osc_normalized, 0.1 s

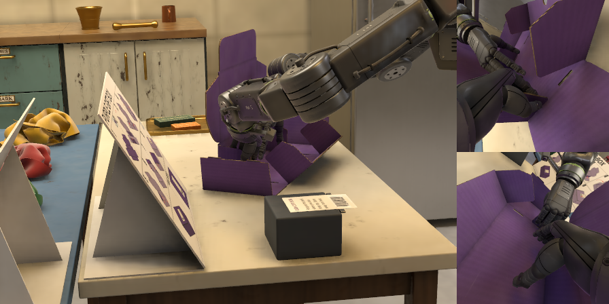R 494 1 41, 2 0 -100, 18 98 1, 81, tips 13 -7 103, 18 89 104, 2 90 106, -11 90 102, -24 88 86. L 511 119 25, 27 0 -96, 1 100 0, 0, tips 14 -32 104, 18 -43 105, 4 -43 105, -11 -43 102, -24 -42 92. Base. Camera -104 1609 497, 39 -89 -26, -92 -39 -3

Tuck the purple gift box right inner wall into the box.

[-0.109, 0.018, 0.076, -0.012, -0.084, -0.014, -1.00, 0.000, 0.000, 0.000, 0.000, 0.000, 0.000, 0.000, 0.000, 0.000, 0.000, 0.000, 0.000, 0.000, 0.000, 0.000, -0.002, 0.001, 0.001, 0.000, 0.000, 0.000, 1.00, 0.000, 0.000, 0.000, 0.000, 0.000, 0.000, 0.000, 0.000, 0.000, 0.000, 0.000, 0.000, 0.000, 0.000, 0.000, 0.000, 0.000, 0.000]
